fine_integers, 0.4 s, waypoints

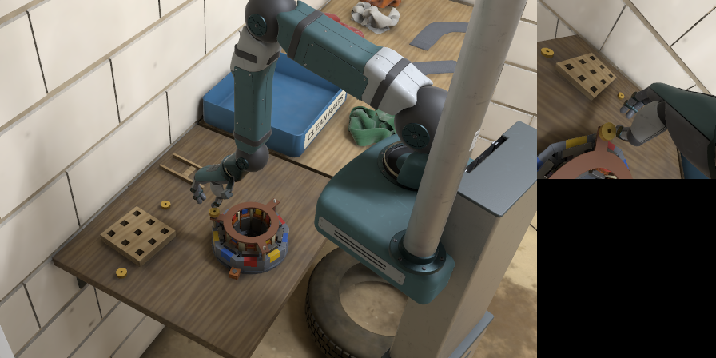R 526 97 105, 0 0 -100, 99 17 0, 25, tips 15 33 122, 24 72 125, 7 73 125. Base. Camera -300 812 1214, 48 -55 -68, -72 -70 5
52564,9679,10533,-20219,-24039,-25,2471,1525,3280,12178,2389,7223,12504,671,7278,12513,0,0,0

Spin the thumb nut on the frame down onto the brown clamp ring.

51296,12483,10445,-19435,-24622,-30,3961,1164,1692,12485,2387,7228,12502,685,7298,12536,-4,0,-13
